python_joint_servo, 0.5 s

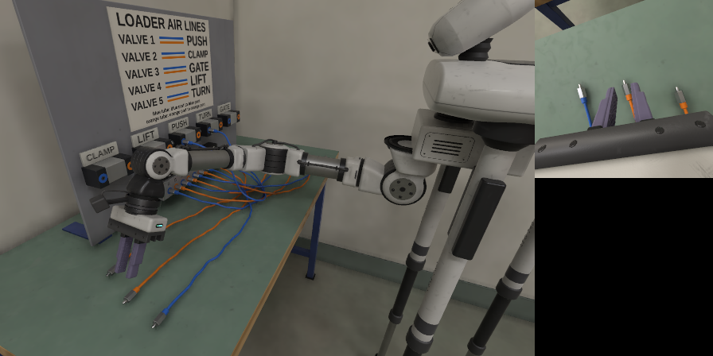R joints -1 90 -76 72 94 -75 -15, 735 478 77, 1 49 -87, 100 -4 -1, 22. Torso joints 559. Base. Camera 304 758 503, 36 -82 -44, -91 -41 2
arm.servo_j([-0.025, 1.579, -1.327, 1.263, 1.640, -1.312, -0.253])
arm.gripper.move(0.022)
torso.move(0.559)
base.move(0.000, 0.000, 0.000)

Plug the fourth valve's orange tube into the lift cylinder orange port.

arm.servo_j([-0.028, 1.558, -1.328, 1.256, 1.637, -1.310, -0.294])
